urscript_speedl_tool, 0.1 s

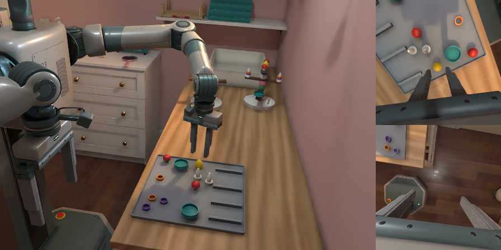R -263 472 531, 0 100 0, -16 0 -99, 128. L 75 623 971, -1 100 0, -88 -1 47, 42. Base. Camera 698, 2 47 88, 100 -5 0

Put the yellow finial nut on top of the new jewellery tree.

speedl(in_tool([-0.001, -0.003, -0.002, 0.00, 0.00, 0.00]), a=5) # right
rq_move(0) # right
speedl(in_tool([0.000, 0.000, 0.000, 0.00, 0.00, 0.00]), a=5) # left
rq_move(172) # left
set_base([0.000, 0.000, 0.00])
